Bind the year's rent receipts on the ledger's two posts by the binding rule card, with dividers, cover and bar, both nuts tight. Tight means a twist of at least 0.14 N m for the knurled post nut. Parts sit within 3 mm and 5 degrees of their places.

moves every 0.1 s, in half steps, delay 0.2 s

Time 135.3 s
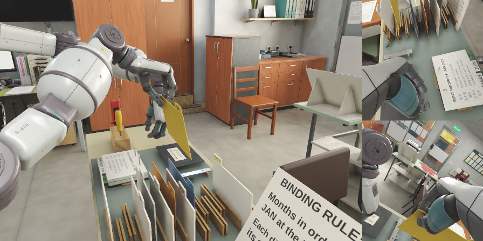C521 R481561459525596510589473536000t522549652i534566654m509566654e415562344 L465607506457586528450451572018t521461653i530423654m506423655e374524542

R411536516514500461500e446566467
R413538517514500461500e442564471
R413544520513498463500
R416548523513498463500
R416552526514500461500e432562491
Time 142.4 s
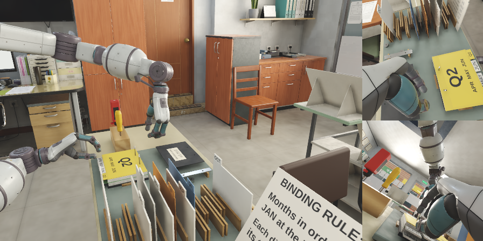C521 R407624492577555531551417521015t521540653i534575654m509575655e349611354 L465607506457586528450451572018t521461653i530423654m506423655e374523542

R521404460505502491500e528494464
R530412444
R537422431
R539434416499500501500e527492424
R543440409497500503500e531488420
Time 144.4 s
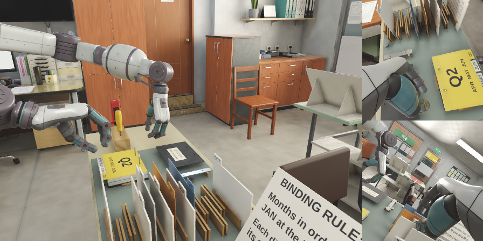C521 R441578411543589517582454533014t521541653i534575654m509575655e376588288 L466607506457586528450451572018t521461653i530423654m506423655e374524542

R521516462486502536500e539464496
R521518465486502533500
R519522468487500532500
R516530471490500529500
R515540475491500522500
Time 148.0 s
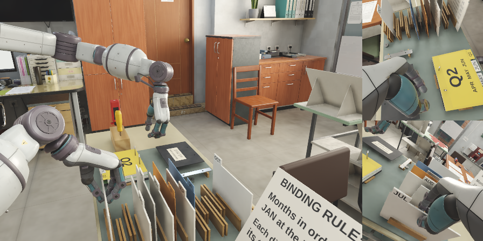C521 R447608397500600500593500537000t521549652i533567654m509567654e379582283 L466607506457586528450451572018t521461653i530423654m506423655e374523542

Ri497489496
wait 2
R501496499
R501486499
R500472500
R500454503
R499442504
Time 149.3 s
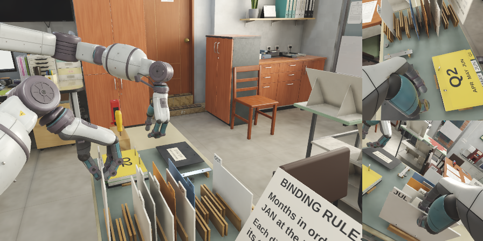C521 R445591402501600500593499537000t522549652i533567654m510567654e386579288 L466607506457586528450451571018t521461653i530423654m506423655e374523542

R456496612e525520605
R456498609e522516605
R456500609e517514606
R455502608e512512604
R459498606501500496500e508508600
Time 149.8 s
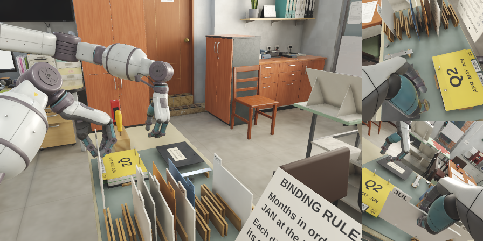C521 R435590429500600500593500537000t522549652i533567654m510567654e394583313 L466607506457586528450451572018t521461653i530423654m506423655e374523542

R465500590506500484500e500508571
R470504570512500473500
R479506546514500467500
R486506533516498463500
R490508526517498461500
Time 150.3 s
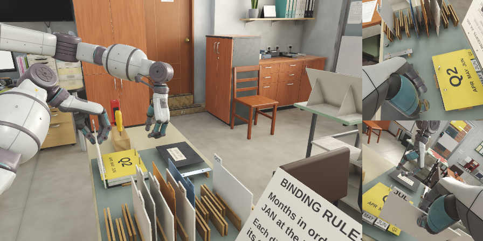C521 R426591452512599504592487537000t522549652i533567654m510567654e395586333 L465607506457586528450451572018t521461653i530423654m506423655e374524542

R491510524516498463500e481514479
R492512523516500463500e484512482
R494512521516500463500e484512485
R494514521516500463500e481516488
R494512521514498464500m498487494e483514492
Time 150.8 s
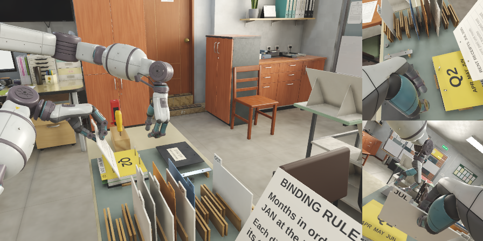C521 R425592460544588517582453533000t522549652i533568654m510567654e390590331 L466607506457586528450451572018t521461653i530423654m506423655e374523542

R494514521513498466500e483512495
R495514520514500467500e483512498
R495516520514500467500e485512502
R495518520513498468500e487510505
R496520519513498468500e490508507
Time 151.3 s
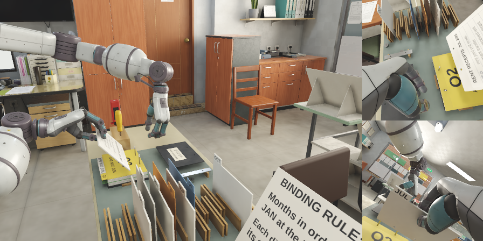C521 R425595465568568527563427525000t522549652i533568654m510567654e386593330 L466607506457586528450451572018t521461653i530423654m506423655e374523542

R498518517512498470500e492506512
R498520517510500471500e492506514
R498522517512500473500e494506519
R499524516512498473500e497504521
R499524516510498474500e497502521
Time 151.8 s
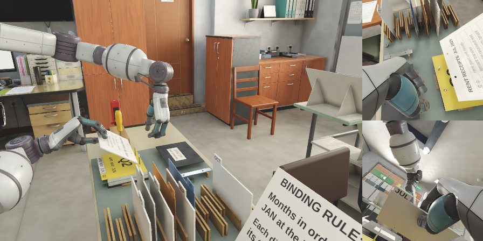C521 R425599470583545533542411517000t522549652i533568654m510567654e383595332 L466607506457586528450451572018t521461653i530423654m506423655e374523542

R501524514509498476500e498502526
R501526514510498477500e498502528
R499532513509498478500e497504530
R502530513509500478500e494502536
R502530513509500478500t503523491m497487493
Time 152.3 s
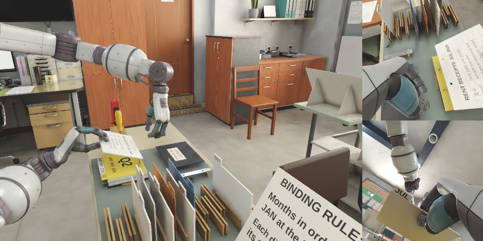C521 R425604474590522537521402508000t522549652i533568654m510567654e382596338 L465607506457586528450451572018t521461653i530423654m506423655e374524542

R502530513509500478500
R502530513508500480500
R502524513506498481500
R502514507
R501504501501500496500
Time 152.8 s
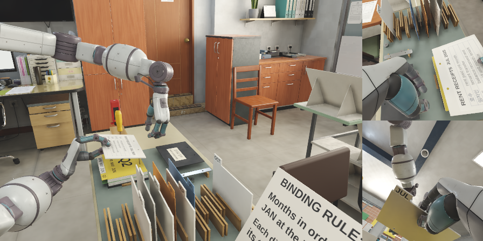C521 R426611478592502538501400501000t521549652i533568654m507567654e380597348 L465607506457586528450451572018t521461653i530423654m506423655e374524542

hold
hold
R499516501496502499500
R497530503493504496500e483512509
R497526503e482512508
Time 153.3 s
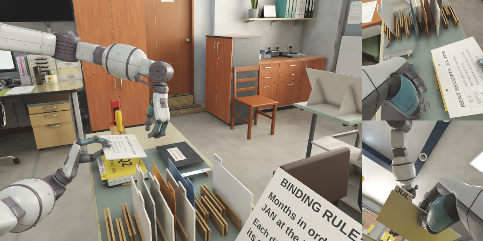C521 R426612478592498539498400500000t521549652i533568654m507567654e380597351 L466607506457586528450451572018t521461653i530423654m506423655e374523542

R499508501497500497500e490506502
R503496500e500498500
R501500499500500500500
hold
R500500500
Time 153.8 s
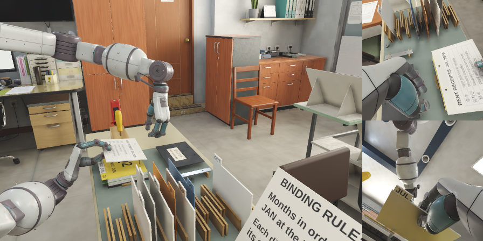C521 R426616478593497537495400503000t521549652i533568654m507567654e377598352 L466606506457586528450451572018t521461653i530423654m506423655e374523542

R500502500500498497500
R497506500
R499510499e484510499
R500512500e476516499
R500516500e477514501
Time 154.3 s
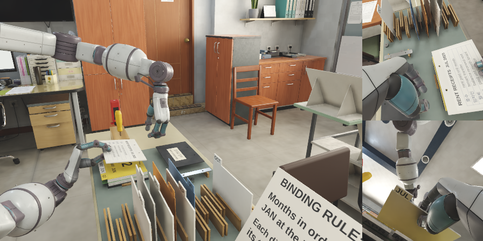C521 R426617478592496538495400503000t521549652i533568654m507567654e377598352 L466607506457586528450451572018t521461653i530423654m506423655e374523542

R500508500
hold
hold
hold
R500506500497500506500t502523491i498488495
R501512501496500510500
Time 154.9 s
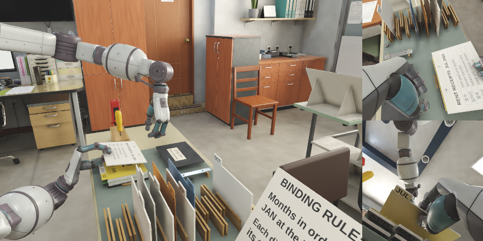C521 R426619478592496538495400503000t521549652i533568654m507567654e373601352 L466607506457586528450451572018t521461653i530423654m506423655e374523542

R501512501495500514500
R503508500492500517500
R504506498488500525500
R503504500487500529500
R504504501488500530500
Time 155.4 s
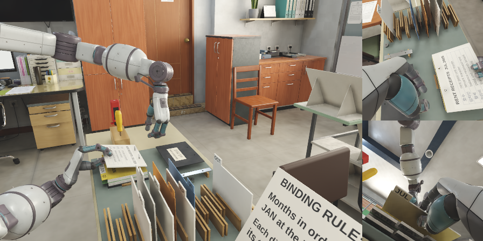C521 R426622479592507538504400507000t521549652i534567654m507567654e372602350 L465607506457586528450451572018t521461653i530423654m506423655e374524542

R506504500488500530500
R506504500490500526500
R506504500491500519500
Ri498490496m500489495
R506502500499500504500
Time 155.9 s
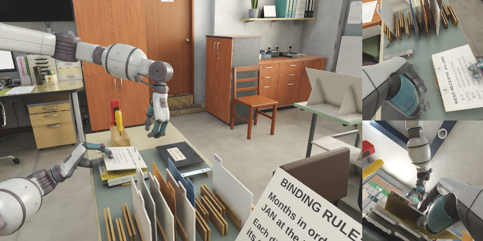C521 R426624479587533536529406517000t521547653i533567654m507566653e370604342 L465607506457586528450451572018t521461653i530423654m506423655e374523542

hold
hold
R500500500
hold
hold
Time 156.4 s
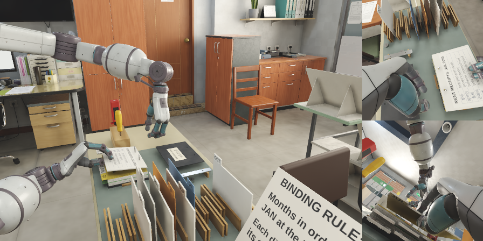C521 R426624479586538535533408519000t521547653i534567654m508566653e370604341 L465607506457586528450451572018t521461653i530423654m506423655e374524542

hold
hold
R501500501500500503500t501517494i498493497m500493496
R503500500500502506500t500504499i500498499m500498499
R503498500499502507500t500499500i500501500m500501500
